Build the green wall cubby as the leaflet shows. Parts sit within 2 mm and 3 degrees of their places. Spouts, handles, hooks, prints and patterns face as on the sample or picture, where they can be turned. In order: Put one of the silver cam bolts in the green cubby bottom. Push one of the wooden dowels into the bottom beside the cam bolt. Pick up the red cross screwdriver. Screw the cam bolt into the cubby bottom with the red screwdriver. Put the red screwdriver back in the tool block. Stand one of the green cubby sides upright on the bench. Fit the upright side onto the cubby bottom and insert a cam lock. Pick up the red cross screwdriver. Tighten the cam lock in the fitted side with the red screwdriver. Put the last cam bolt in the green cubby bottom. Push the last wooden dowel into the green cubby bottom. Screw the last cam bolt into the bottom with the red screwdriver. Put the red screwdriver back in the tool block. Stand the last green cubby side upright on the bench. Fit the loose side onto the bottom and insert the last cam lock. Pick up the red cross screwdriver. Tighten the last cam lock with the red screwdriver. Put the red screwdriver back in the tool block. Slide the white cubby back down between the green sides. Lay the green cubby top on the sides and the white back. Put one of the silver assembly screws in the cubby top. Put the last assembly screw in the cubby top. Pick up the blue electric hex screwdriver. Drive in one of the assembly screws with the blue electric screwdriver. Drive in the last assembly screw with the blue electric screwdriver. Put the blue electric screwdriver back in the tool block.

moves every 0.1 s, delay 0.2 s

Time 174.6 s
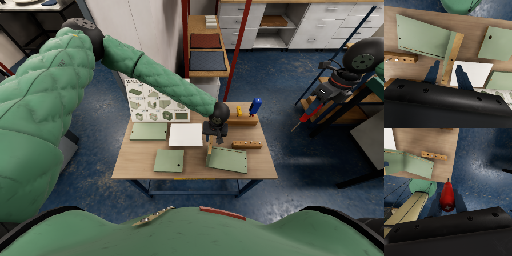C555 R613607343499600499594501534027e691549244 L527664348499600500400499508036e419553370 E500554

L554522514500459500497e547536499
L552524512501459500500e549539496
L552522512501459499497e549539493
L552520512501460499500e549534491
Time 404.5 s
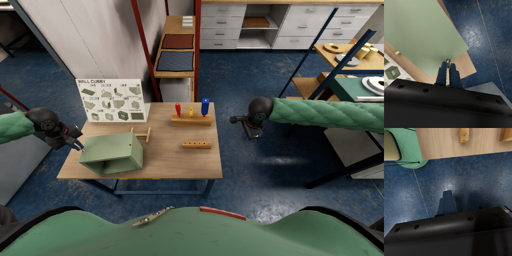C555 R563656344500600500488500599000e675573296 L364658336500600500425500434008e300549241 E500554

L501500499500505500500
hold
hold
hold
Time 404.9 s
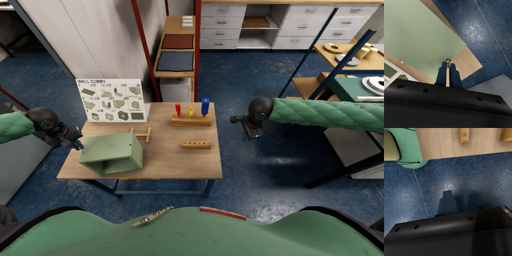C555 R563656344500600500488500599000e676573296 L364658336501600500416500445009e301549241 E500554

L501499499500500501518
hold
hold
hold
hold
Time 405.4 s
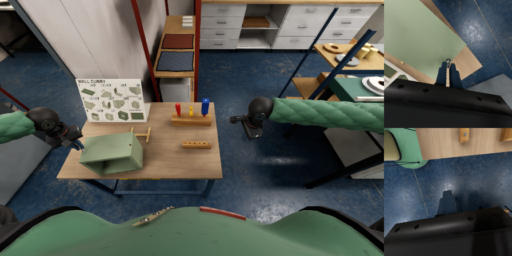C555 R563656344500600500488500599000e676573295 L364658336500600500416500445009e301549241 E500554

hold
hold
hold
hold
hold
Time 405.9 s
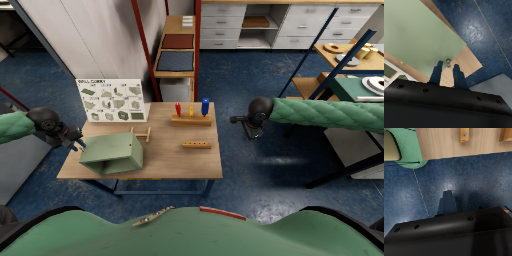C555 R563656343500600500488500599000e676573295 L364659336500600500416500445027e301549241 E500554

R497503501 L501496499
R491509504500501500510 L501493499
R481518509500503500508 L500490499
R472526514500504500509 L500486499
R466533517500504500500 L501482499
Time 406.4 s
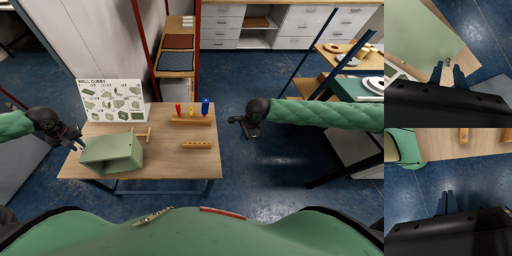C555 R560659345500600500489500599010e674575298 L364657336500600500416500445027e301549241 E500554

R463536519501505500508 L502480499
R462537519501505500500e461529536 L502484499
R462536519501505500505e459528534 L501489498
R464534518500504501500e461527528
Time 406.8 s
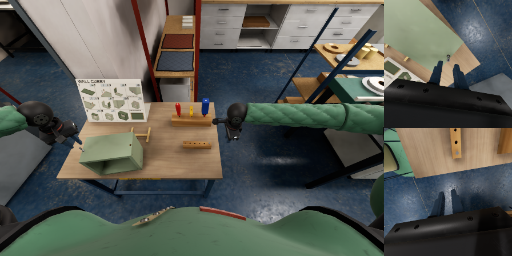C555 R543676354501600500497500600017e658589316 L364650336500600500416500445027e301546237 E500554

R467532516500504501500e463525524
R475524512501504500500 L502498499
R481518508
R489510505
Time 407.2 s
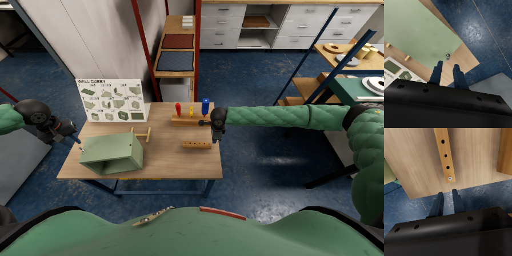C555 R529690362501600499503501600022e644599325 L365649336500600500416500445027e301546237 E500554

R496504502500501501503
hold
R501499499
hold
